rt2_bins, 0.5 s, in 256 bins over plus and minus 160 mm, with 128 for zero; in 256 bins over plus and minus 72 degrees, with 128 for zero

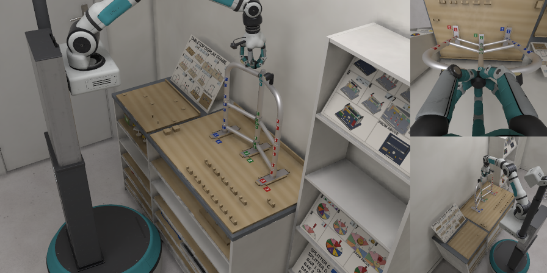R 712 -224 511, 11 -2 -99, 71 70 6, 22, tips 0 -18 145, 17 -6 145, 11 15 145, -12 16 146, -18 -6 146. Base. Camera -231 -1771 1488, 34 72 -60, 91 -42 1

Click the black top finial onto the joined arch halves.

0 165 133 113 128 128 125 222 128 128 128 129 127 129 128 128 128 128 128 128 128 129 128 128 128 128
